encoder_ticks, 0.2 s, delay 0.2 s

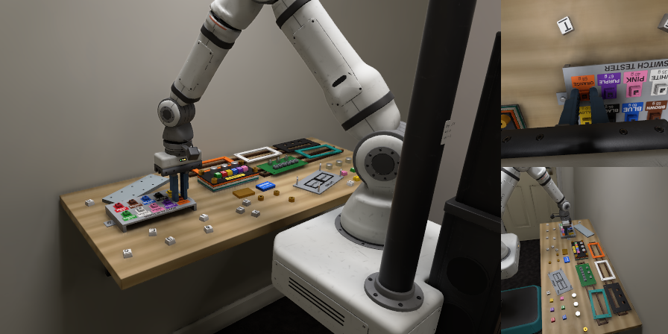R joints -24 35 113 0 32 26, 508 201 34, 0 0 -100, 2 100 0, 14. Torso joints 432. Camera -328 664 498, 71 -59 -37, -63 -78 3
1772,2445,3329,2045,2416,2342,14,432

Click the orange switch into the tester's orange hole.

1772,2446,3327,2045,2417,2342,28,433
